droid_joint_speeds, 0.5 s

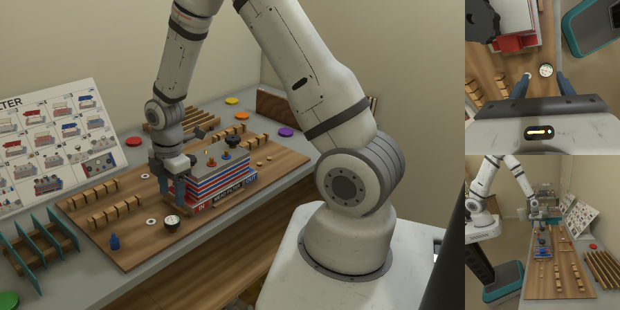R joints 16 35 122 -1 23 101, 482 -124 114, 0 0 -100, -89 45 0, 57. Torso joints 589. Base. Camera 55 580 703, 31 -81 -50, -93 -36 1

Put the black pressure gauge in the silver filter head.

[-0.05, 0.12, 0.01, 0.01, -0.14, -0.18, 0.48, 0.000, 0.000, 0.000, 0.000]
